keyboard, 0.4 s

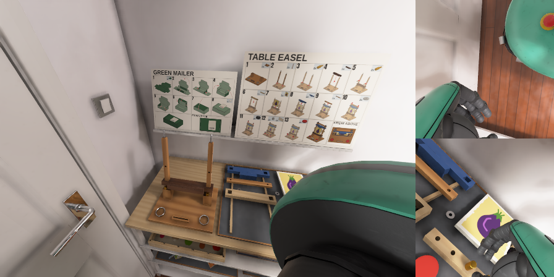R 482 586 392, 1 100 0, 1 0 100, 25, tips 15 27 124, 23 67 126, 6 67 125, -10 40 66, -21 39 60. L -288 968 -306, 27 72 -64, 51 -67 -54, 25, tips 15 -27 124, 21 -67 126, 4 -66 125, -12 -68 122, -27 -70 109. Base. Head -36 31. Camera 1450, 1 53 85, 100 -1 0

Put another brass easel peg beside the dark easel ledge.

R> f20 w4
